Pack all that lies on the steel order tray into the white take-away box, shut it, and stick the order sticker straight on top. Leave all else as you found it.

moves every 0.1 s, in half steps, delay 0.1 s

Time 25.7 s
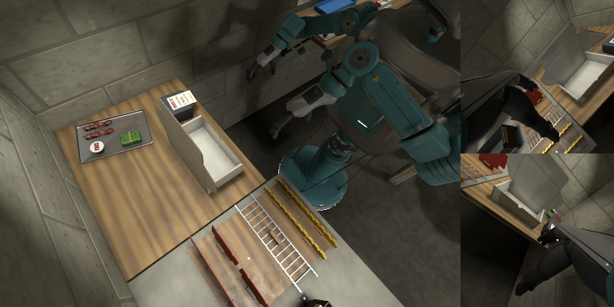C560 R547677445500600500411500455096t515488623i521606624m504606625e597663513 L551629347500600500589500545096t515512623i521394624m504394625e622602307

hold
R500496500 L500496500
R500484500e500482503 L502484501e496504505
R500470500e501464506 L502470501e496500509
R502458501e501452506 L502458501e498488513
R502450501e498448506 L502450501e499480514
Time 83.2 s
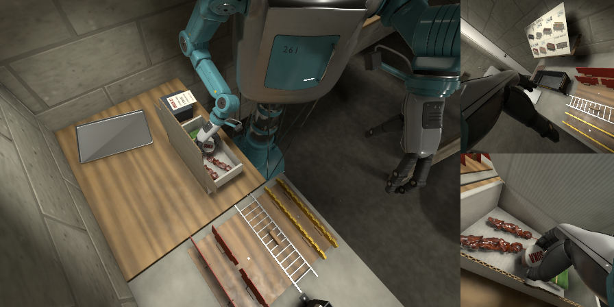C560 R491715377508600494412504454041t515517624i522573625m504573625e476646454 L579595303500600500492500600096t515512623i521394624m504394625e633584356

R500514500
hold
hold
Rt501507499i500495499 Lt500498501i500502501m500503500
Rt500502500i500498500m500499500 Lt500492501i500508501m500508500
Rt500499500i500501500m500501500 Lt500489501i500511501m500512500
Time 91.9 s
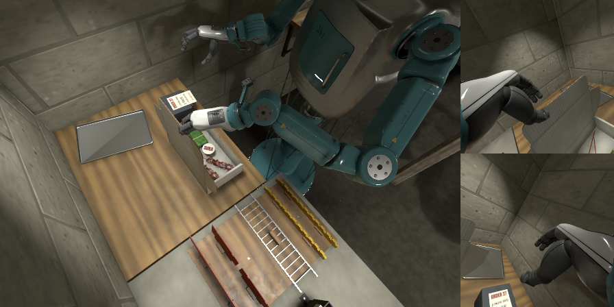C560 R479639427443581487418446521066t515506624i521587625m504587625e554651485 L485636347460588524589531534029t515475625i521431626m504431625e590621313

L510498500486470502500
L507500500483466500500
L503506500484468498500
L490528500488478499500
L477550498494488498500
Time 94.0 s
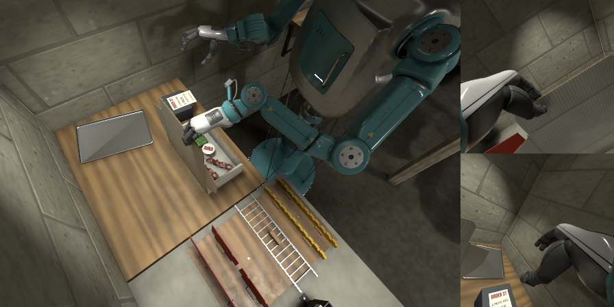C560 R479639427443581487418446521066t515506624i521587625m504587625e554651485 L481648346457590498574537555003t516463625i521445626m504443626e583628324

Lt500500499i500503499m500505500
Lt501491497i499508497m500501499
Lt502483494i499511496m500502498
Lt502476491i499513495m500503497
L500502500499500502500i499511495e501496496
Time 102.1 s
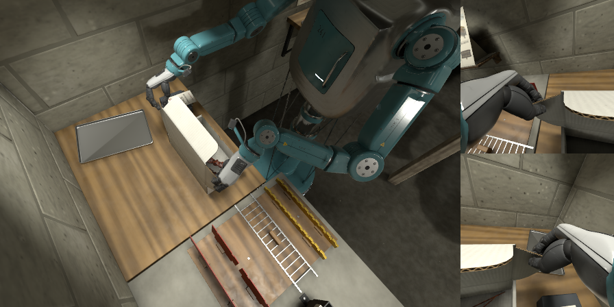C560 R447672396499587451400497497000t515538623i521550623m504556625e530631466 L501672324455588513532503595000t514463624i520451623m505446626e602642327

R532512501482526481500 L510512533524474515500
R538510496482526481500 L507510540524474515500t505484494
R544510485482524481500e528530509 L500508547521476516500
R547508478484520485500e523524512 L492508551518478516500e494520541
R548510476487512490500t503515494i500489495m500496498e519520514 L488508553512486511500i500510496m500507497
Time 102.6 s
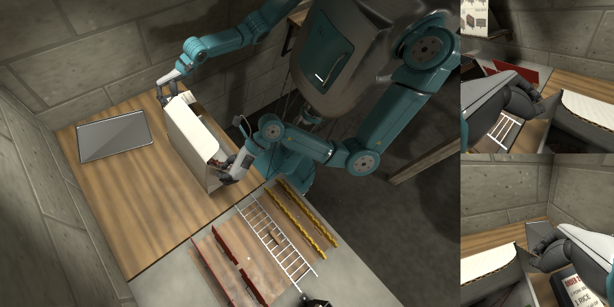C560 R456672395498578437403513519000t515539623i520553625m504552624e537639469 L503672332440578517510487599000t515462623i520449624m505449625e604649336

R548512476491504496500e518518519 L490510553506496509500
R551520488488498499500e518520533 L504518551504502511500
R554528498486494499500e522524547 L514526551506506515500
R553536502484492498500t498517493i500484494e528526546 L521532548505508516500
R549540504482490497500e533526540 L522536544504510518500
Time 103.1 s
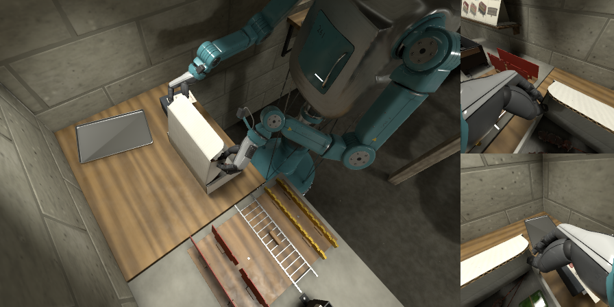C560 R465675396494571430404515524003t519539624i520560626m504554624e542645479 L506675341431571514505485599004t520464624i521442626m504448625e611653342

R546546505482488497500e540526530 L520542540507510518500
R544548505484490498500 L520544537508512516500
R540552503485490496500 L518548536508512516500
R536552502484488495500 L516548532507510518500
R533554500482488497500 L513552530508510516500
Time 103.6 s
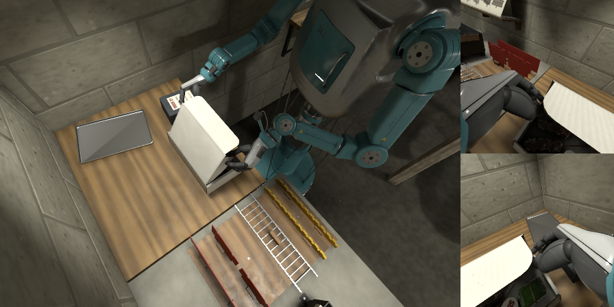C560 R474685402494560420403515519007t518536624i521562627m503555625e553651487 L514685348420558517510485598007t519466625i522441627m504448626e625655346

R530556497484490498500 L511552526508512516500
R525554496485490496500 L509550522506512515500
R522550497487490498500 L507546520506510515500e518502509
R516534495 L502530517
L498514513505508504500
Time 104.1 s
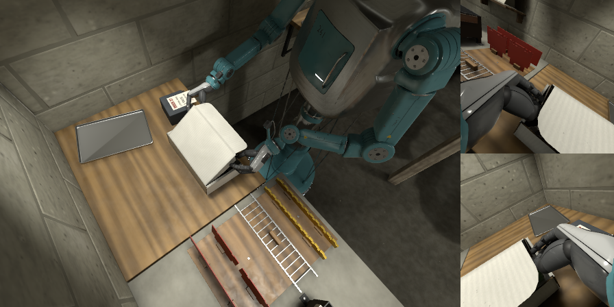C560 R478695404495551414402515514009t518534625i522563627m504554624e556652490 L517696351414547520514484598008t518468625i522440627m504449625e631656350

R511506488498492496500
hold
hold
L496500509t499478492i498518493m500506497
R510502487t499510497i499490497m500505501 Lt498489496i499507497m500495500
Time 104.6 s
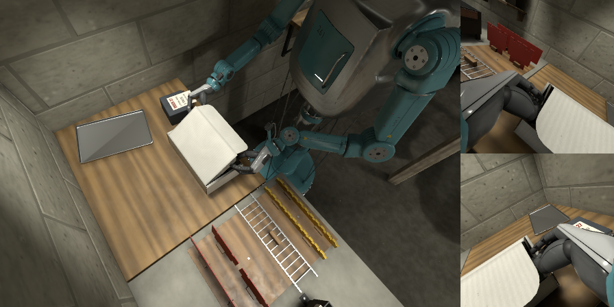C560 R478696404496550413402516514009t517534625i522563627m504554624e556652490 L517696351414546521515484598008t518468625i521440627m504449625e631656350

Rt498487500i499511499m500521502 L496498509t497511500i500486500m500476502
R509500492t498472500i500523499m499532501 L498498506t497526500i500473499m500465501
R507496508t498469499i500522498m501525500 L510496500t498530500i500474499m500473500
R503488530501496498500t499480499i500521497m501517499 L526492492500506497500t499520499i500479497m500483498
R504476548504494501500 L538488479499510492500t500508499i500491498
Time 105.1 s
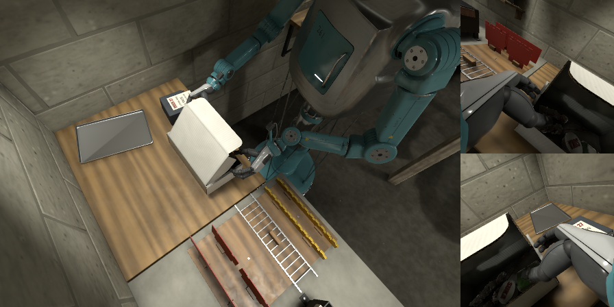C560 R479694408499550414402517511069t515505624i521590625m504587625e555651494 L521695351416548525519483597069t515495625i521409625m504413625e634656348

R502462557509492504500t500498500i500503500 L538488469498514489500i500499500
R505450544514488505500i500497501m500501500 L519488464496520482500
R505444526517486508500 L496490465495524476500
R504442508517484510500 L476494469494526475500e455458414
R502444497516486509500 L466498472494528475500i500501500e442458424
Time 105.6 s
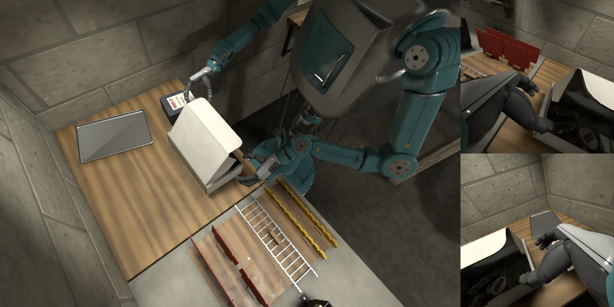C560 R481682416504561421401510503071t515504624i521589625m504589625e552645508 L523693343430562536533482593071t515496624i521410626m504411625e633647328

R506448489516486509500e466474512 L460498473492528474500
R506448485517486510500e465476506 L456498475491528476500
R506450479517484510500e468480496 L455500476490530477500
R508454476514484511500e470482490 L456500475490530480500
R512458471514484511500 L458500476489530482500
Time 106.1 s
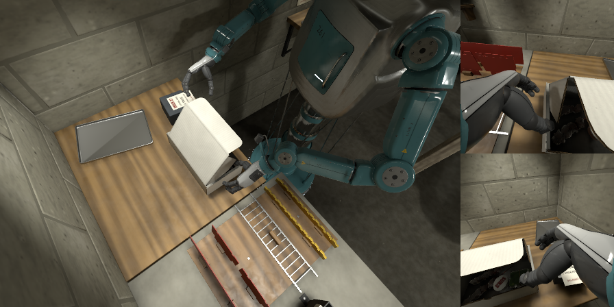C560 R483669412507573432400501490071t515504624i521589625m504589625e543640509 L512694337456578545553481583071t515496624i521411626m504411625e615637316

R511462468514484511500 L460502477489532484500
R514466461512482511500 L460506480488534486500
R516470455510480513500 L463508480490534487500
R520476450510480513500 L464508481492534491500
R522484444509478512500 L469508482491536496500
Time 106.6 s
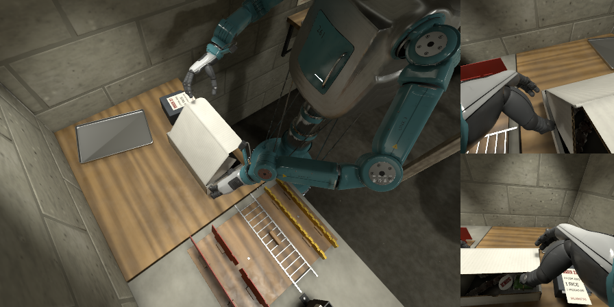C560 R487661401509581442404492473071t515504624i521589625m504589625e536637501 L503696331481586547573481565071t515496624i521411626m504411625e600628313

R526486439509478512500 L472508484488536499500
R527486438509478512500 L475508484487536500500
R529488434508478513500 L478508489486534502500
R529488432508478513500 L482508491485534506500
R530488430509478514500 L485506494484534511500
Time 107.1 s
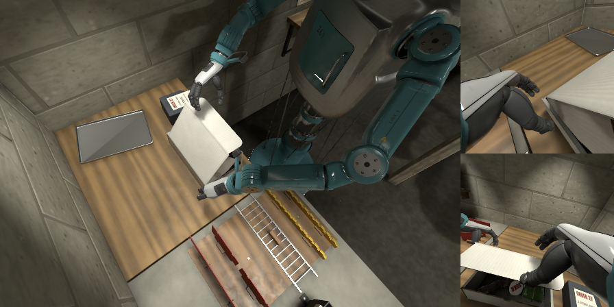C560 R494657384510587451413484453071t515504624i521589625m504589625e531635488 L497698327494591541591489540071t515496624i521411626m504411625e590625316

R534486428509478514500e482484441 L489506492485532514500
R535488426508480513500e486482439 L491506496486530515500
R534492428506480515500 L494508498485530516500
R534498428506480515500 L495518504486530519500
R534506431506480515500 L496530509488528519500
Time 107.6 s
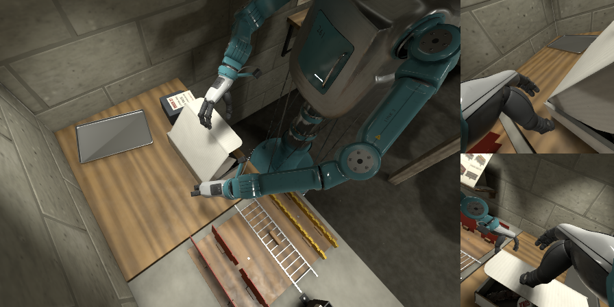C560 R503655365507591460427478436071t515504624i521589625m504589625e529631471 L494701326490595530599506512071t515496624i521411626m504411625e588628320

R526516449504486511500 L499538512492520514500
R514522471502492507500 L500540513494512508500
R507518488 L500532513496506505500
R504512495 L501520508
R501508498 L502510504
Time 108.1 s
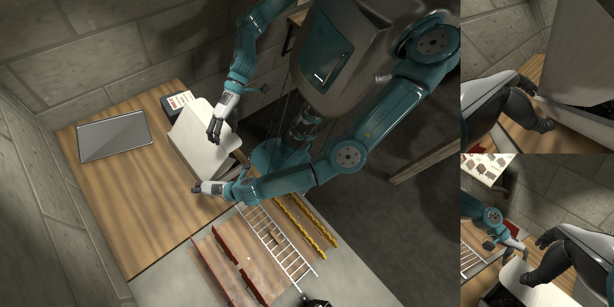C560 R507660357504593463433475430071t515504624i521589625m504589625e530631464 L494709329486595528599514501071t515496624i521411626m504411625e585633328

L500504503
L499502502
R499502502
hold
L500500500
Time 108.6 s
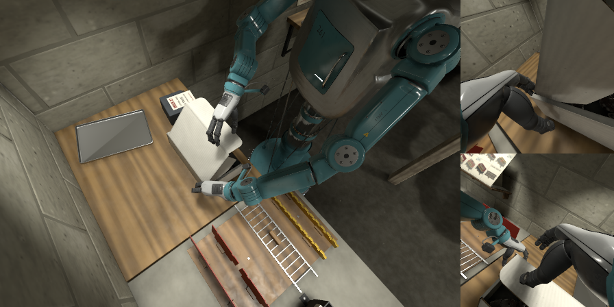C560 R506660357504593463433475430071t515504624i521589625m504589625e531631464 L494710329486595528599514501071t515496624i521411626m504411625e585634329

R500502500500498500500 L502500501
R504512501502496504500 L512500507
R509524504504496505500 L522500511498498499500
R516532509 L518500509
R518536513 L509500504
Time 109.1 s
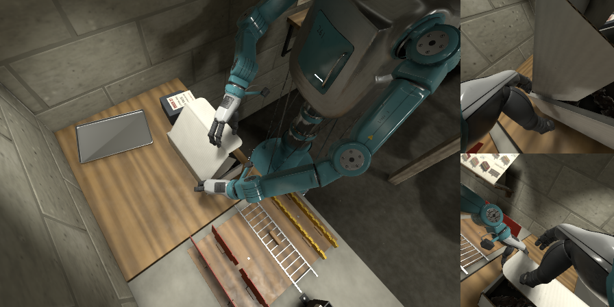C560 R509666358503593464435475428070t515504624i521589625m504589625e532633465 L497710331486595527599514502071t515496624i521410626m504411625e590634325

R516540512
R511544508
R506546505t499500500e509510504
R500546500
R494544495 L499500502
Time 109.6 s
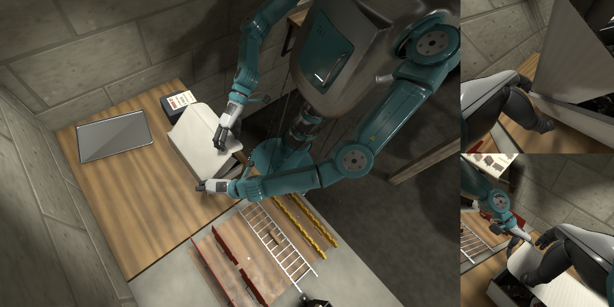C560 R511676360503593464435475428070t515504624i521589625m504589625e535637467 L497710331486595527599514502071t515496624i521410625m504411625e590634325

R490542493 Li501502500
R482538487
R476534482t499501500
R476534482t499502500
R482538487500500500500t499503500
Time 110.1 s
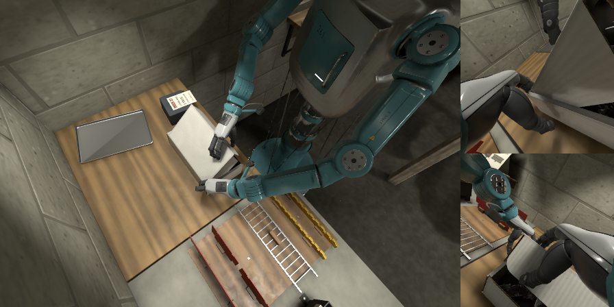C560 R506686356504593465435475428073t515502624i521589625m504589625e537637461 L497710331486595527599514502071t515496624i521410625m504411625e590634325

R490542493504500498500t499504500
R497540498505500496500t499505501
R508538506508500493500t499506501
R516536515512500491500t499508501
R515528514i499496500m500497500
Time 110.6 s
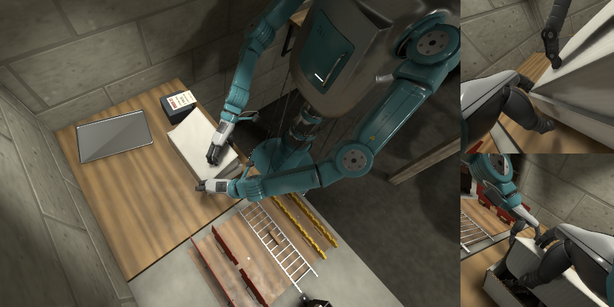C560 R507695357507595469435481427077t515501624i521590625m504595625e538636457 L497710331486595527599514502071t515496624i521410625m504411625e590634325

Rt500509500i499494500 Li500502500
R505512504504500495500m500493501
hold
Li501502500
Rt500508501
R506512505t500504501i500500501m500496501
R508512506t500496501i500507501m500502501
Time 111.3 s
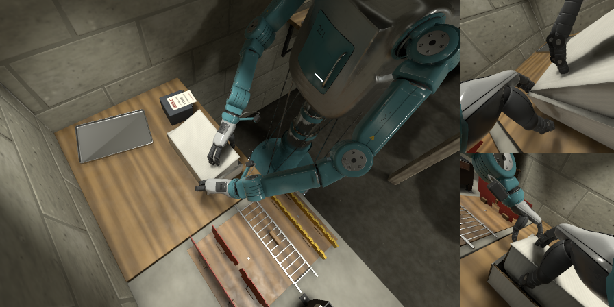C560 R507696357508595469434482427078t516501624i521590625m504597625e539637458 L497710331486595527599514502071t515496624i521411625m504411625e590634325

R508510506t500492500i500509501m500505501
R508510506t499493499
R508508506i500507499m499503500
R508508506i500504499
R508508506t500499500i500503499
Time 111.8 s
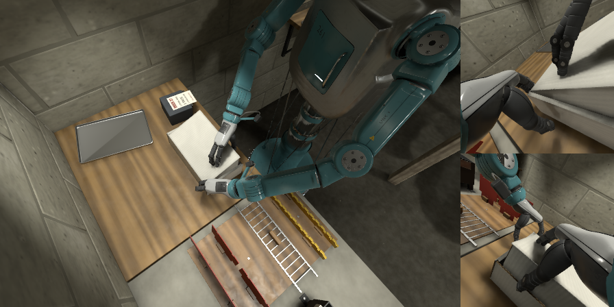C560 R509697358508595470434483427096t515492624i521602625m504605625e539638459 L497710331486595527599514502071t515496624i521411625m504411625e590634325

R508508506i500501500m499496501
R508514506i500499500
R510522507m500493502
R511530508i500498501m500492502
R510528507m500490502
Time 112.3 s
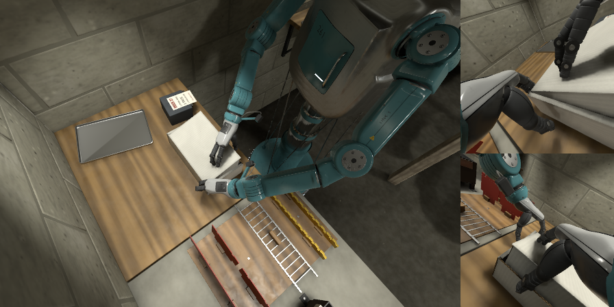C560 R510699359508595470434483427096t515491624i521602625m504608624e541639460 L497710331486595527599514502070t515496624i521411625m504411625e590634325

R506526505m500489502
R504522501m500491501
hold
R505514504
hold
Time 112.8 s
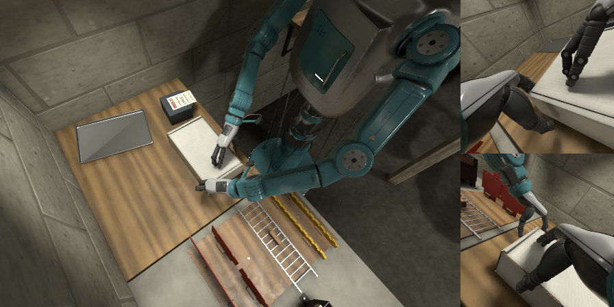C560 R511702360508595470434482427096t515491624i521602626m504602625e542640459 L497710331486595527599514502070t515496624i522411625m504411625e590634325

Li499500500
R505510504t500505501i500499500m500493501 L498498499t500497500i499501500m500503500
R504492511t500510501i500493500m500490501 L495488496t500495500m500505500
R499472524504498495500t500513500i500489499m500487500e472492537 L492476491t500495500i500501500m500505500
R480458550500494493500t500510500i500490500m500488500 L490466490500502503500t500495500m500505500
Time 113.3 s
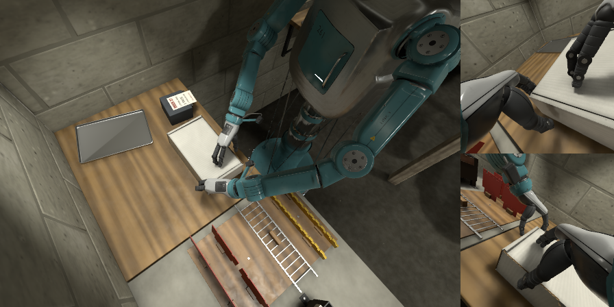C560 R511699364509595471435484426074t515503625i521592625m504591625e540640463 L496706330486595527599514502063t515492624i521412625m504415625e590633323

R458460573498492493500t500509500i500490500m500488500 L489464494500506503500t500495500m500505500
R442474587496490492500t500512500i500488500m500488500 L490468493499506502500t500495500m500505500e496480485
R436490592493488492500t500511500i500489500m500488500 L494472495499506502500t500496500m500505500
R436500595490490497500t500509500i500489500m500488500 L497476498499508502500t500496500m500505500
R438504599488494503500t500509500i500488500m500489500 L498476499500510503500t500496500m500505500
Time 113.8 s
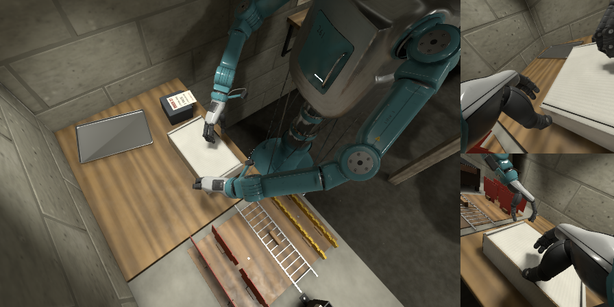C560 R496695388516593466441481422042t515517625i521575626m504572626e527631484 L494698329486595527599516495052t515485624i521412625m504423625e590629319

R446508602485500514500t500510500i500493500m500495500 L499476502499510504500t500496500m500504500
R456512599482506521500t500508500i500494500m500496500 L500478503499512504500t500497500m500504500
R470516590481510526500t500503499i500496499m500497499 L502480504499512504500t500497500m500504500
R478516579481514528500t500502500i500497500m500498500 L502484504498510503500t500497500m500504500
R487514570483518530500i500499500 L501486506499510502500t500497500m500504500
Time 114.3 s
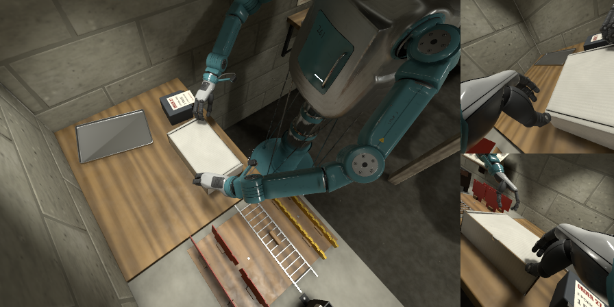C560 R486698410495588452442459430026t515525624i521567625m504566625e531630504 L494693330485595527597519486045t516481624i521412625m504429625e591628318

R492512567484520531500 L500486507499510502500t500497500m500504500
R495512564490524530500t500501500 L499486512499508502500t500497500m500504500
R498510559493526530500 L500488513499506502500t499497500m500504500
R501510556496528529500e583544512 L500488513498506499500t499497500m500504500
R502508551497528528500e574536505 L499488514t500497500m500504500
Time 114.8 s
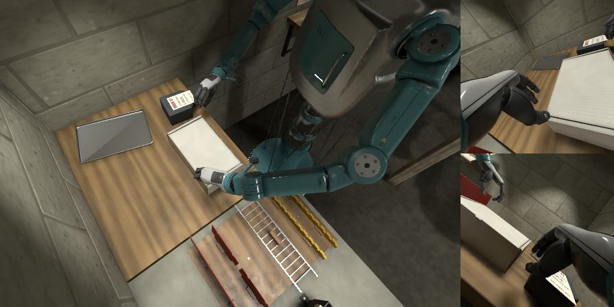C560 R483700426461577450443437447025t515527625i521567625m504566626e555645513 L495690333486595527596520479038t515477624i521412625m504435625e591626317

R504506545498530526500e571534496 L495488516500504500500t500496500m500504500
R504506545498530526500e566530489 L497490518498506499500t500496500m500504500
R505508544499532524500e558524483 L497488520t500496500m500504500
R502510541499532524500e547522478 L495486524500504497500t500496500m500504500
R498510536500530523500e533520470 L493484530498506496500t500496500m500505500
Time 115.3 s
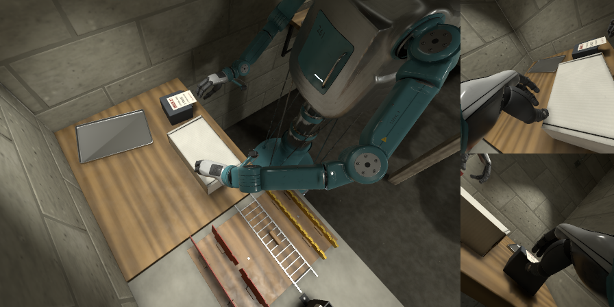C560 R483701440430562466448422465025t515527625i521567625m504566626e571652510 L493686339489596527595518474028t515471624i521412625m504442625e590625316

R493512530502528521500 L491482536498506496500m500505500
R490512520501522516500 L491482538498504496500t500497500m500505500
R488510509500514510500 L492484534496504495500t500496500m500505500
R490506500 L495488526
R492506497 L496492519500500497500t500496500
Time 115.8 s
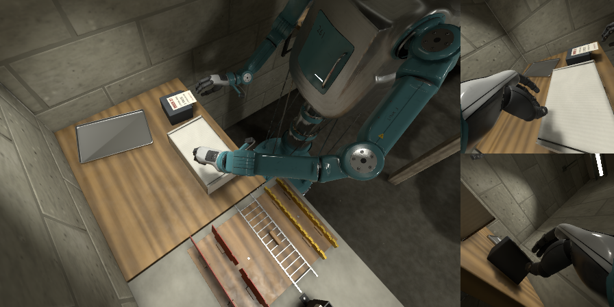C560 R480703444420555477452417472025t515527625i521567625m504566626e572655502 L492682347493597524595514471020t515466624i521412625m504449625e586622317

R495504496500502500500 L496496512t500496500
R497502498 L498498506t500496500
L500500503500502500500t500496500
Lt500496500
L500500500t499496500
